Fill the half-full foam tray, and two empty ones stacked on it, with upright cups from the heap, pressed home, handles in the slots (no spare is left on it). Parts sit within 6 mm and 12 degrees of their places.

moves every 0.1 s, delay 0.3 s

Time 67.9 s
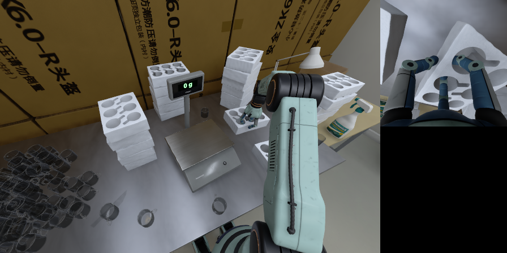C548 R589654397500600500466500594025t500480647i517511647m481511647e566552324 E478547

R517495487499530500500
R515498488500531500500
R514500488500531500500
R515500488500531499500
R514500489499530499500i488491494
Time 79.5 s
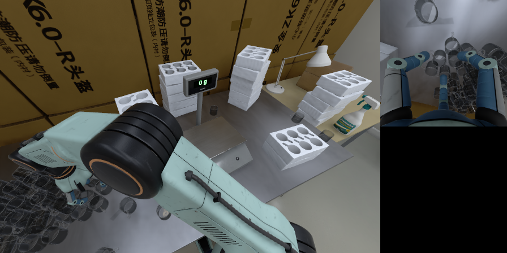C548 R406638295500600500406500466063t500460647i534520647m465520647e484542275 E478547

B500508500
hold
hold
hold
hold
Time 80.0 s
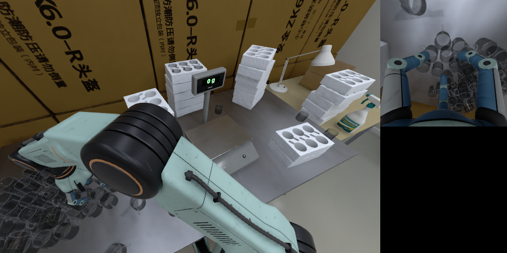C548 R406638295500600500406500466063t500460647i534520647m465520647e483542275 E478547

hold
hold
R500500502500498500500
R500500510500488500500
R500500519500476500500
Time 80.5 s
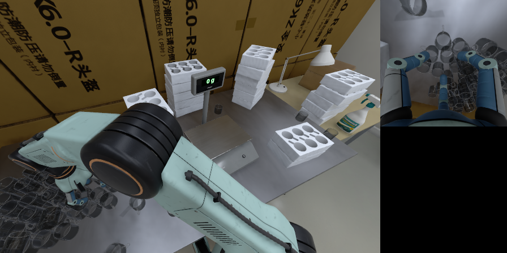C548 R406638295500600500406500466063t500460647i534520647m465520647e483542275 E478547

R499500526500469500500
R499500528500466500500
R499500525500468500500
R500500520500475500500
R500500512500486500500
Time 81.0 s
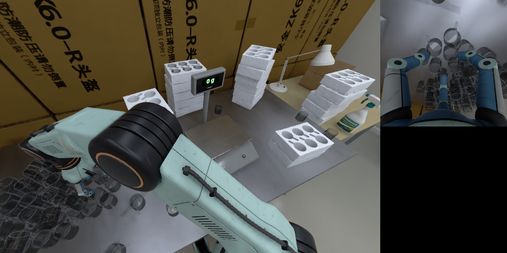C548 R406638304500600500425500434063t500460647i534520647m465520647e482544278 E478547

R500500504500495500500
hold
hold
R501510500500493500500
R502520502500487500500
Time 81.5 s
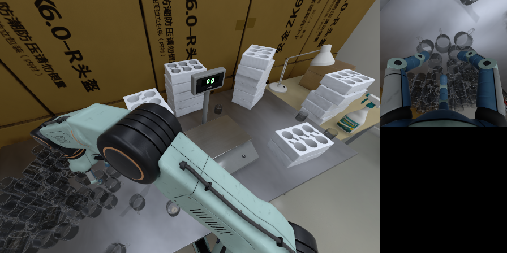C548 R405638311500600500449500414063t500460647i534520647m465520647e482547282 E478547

R501529502500487500500
R501534502500489500500
R501535501
R501533500500498501500
R500528500
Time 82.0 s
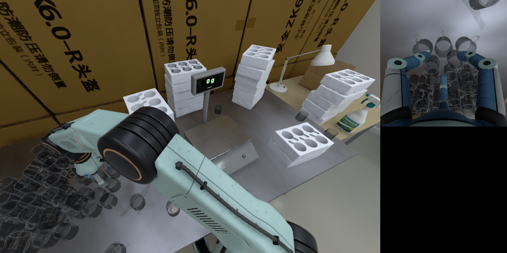C548 R406648312500600500464500407063t500460647i534520647m465520647e480550283 E478547

R500523500
R500517500
R500512500
R500506500
hold
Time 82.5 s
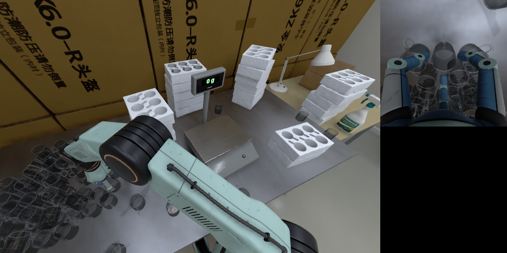C548 R406663312500600500467500406063t500460647i534520647m465520647e476557285 E478547

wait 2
Rt500505500i496497500m505498500
hold
Rt500505500i496497500m505497500
Rt500505500i496497500m504497500
Rt500503499i496498499m504498499
